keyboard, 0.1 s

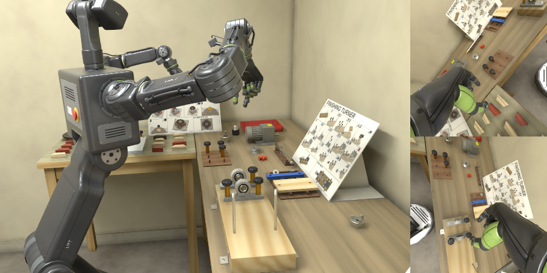R 103 237 1130, -21 94 -27, 60 34 73, 26, tips 15 18 124, 15 75 126, 7 44 74, -10 40 66, -22 39 60. L -130 318 1666, -17 98 5, -95 -17 24, 29, tips 15 -15 124, 16 -73 125, 6 -43 73, -10 -41 65, -21 -39 59. Base. Camera 1407, -1 29 96, 100 5 0

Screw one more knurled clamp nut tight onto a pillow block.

L> d5 f20 w3 l2 little -1 -1 0
